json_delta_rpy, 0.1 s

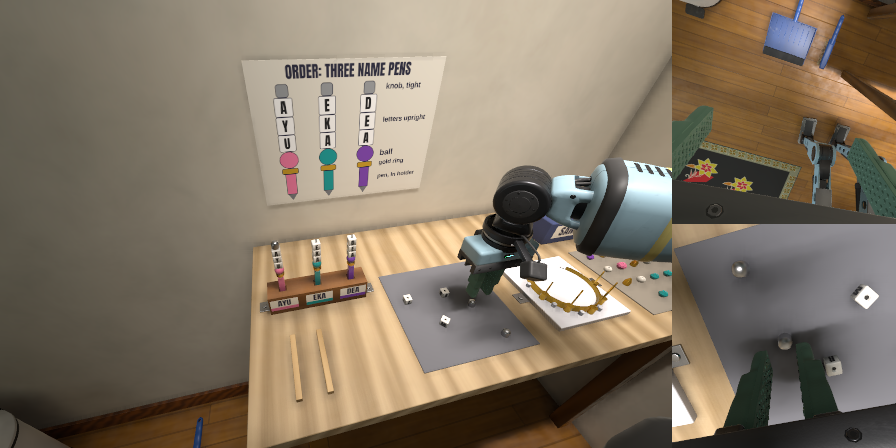R 465 -400 58, -1 0 -100, 10 99 0, 21. L 489 381 245, 0 0 -100, 0 -100 0, 110. Base. Head -18 36. Camera 222 -27 465, 77 -25 -59, -31 -95 0

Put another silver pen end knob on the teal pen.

{"right": {"position": {"x": 0.1, "y": -0.6, "z": -0.4}}}
